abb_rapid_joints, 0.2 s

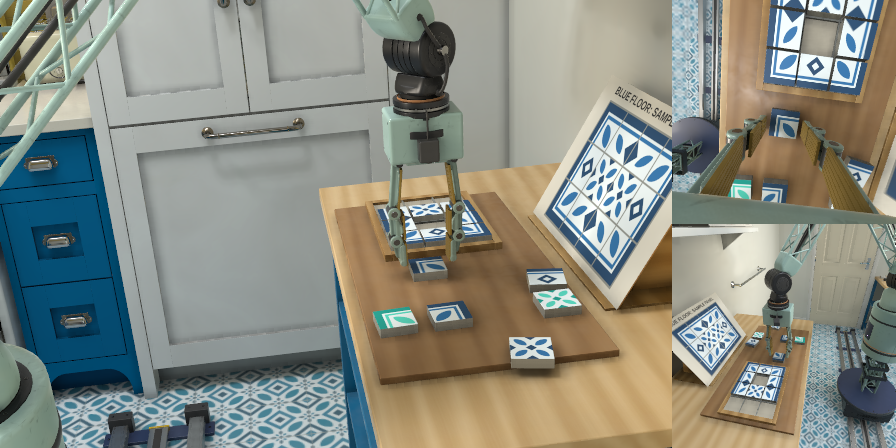R joints -36 45 101 0 35 -53, 670 467 61, 0 0 -100, 100 -2 0, 69. Torso joints 153. Camera 420 -867 667, 7 92 -38, 99 -11 -8
MoveAbsJ [-36.1,44.8,100.6,0.0,34.8,-52.9], vmax, fine, tool0;
g_MoveTo 69.4;
Set_torso [153.3];

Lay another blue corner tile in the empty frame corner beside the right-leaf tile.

MoveAbsJ [-36.1,45.4,100.9,0.0,33.8,-52.9], vmax, fine, tool0;
